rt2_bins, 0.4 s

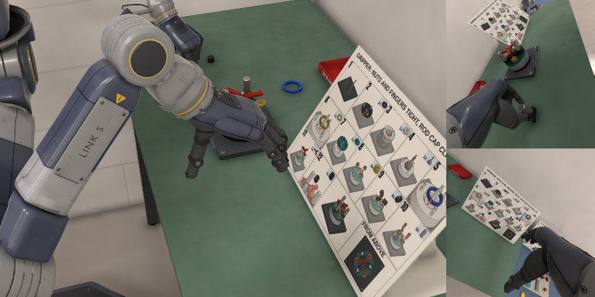R 375 -379 327, 0 0 -100, 100 0 0, 96, tips 15 -12 123, 21 106 124, 4 106 125, -13 107 122, -28 104 102. L 445 285 59, 2 -3 -100, -56 83 -3, 5, tips 15 -32 124, 16 -61 125, 6 -45 62, -10 -43 56, -22 -42 51. Base. Camera 199 -973 865, 20 74 -64, 96 -28 -2

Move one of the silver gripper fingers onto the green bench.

0 128 128 128 128 128 128 0 128 128 128 128 128 128 128 128 128 128 128 128 128 128 128 128 128 128 128 128 128 220 128 134 129 128 122 129 128 128 128 128 128 128 128 128 128 128 128 128
